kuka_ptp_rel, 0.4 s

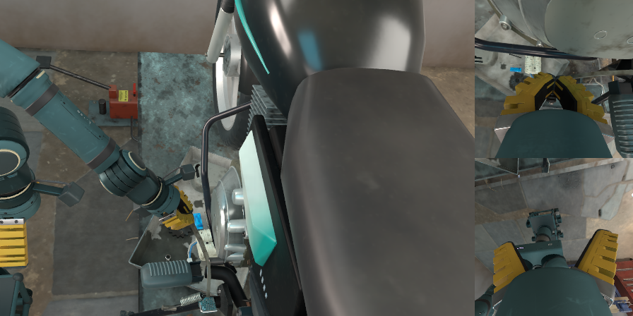R joints -10 3 5 108 -20 75 22, 426 -179 1263, 0 0 -100, 0 -100 0, 87. L joints -36 53 -19 87 -59 21 74, 699 -38 1072, 66 0 -75, 0 -100 0, 0. Torso joints 169. Camera 596 -592 1912, 21 63 -74, 98 -14 16

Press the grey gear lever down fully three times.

R: PTP_REL {A1 0.03, A2 0.03, A3 -0.02, A4 -0.09, A5 0.02, A6 0.05, A7 -0.07}
L: PTP_REL {A1 -0.33, A2 0.90, A3 -0.70, A4 -0.06, A5 -0.37, A6 -0.76, A7 1.01}
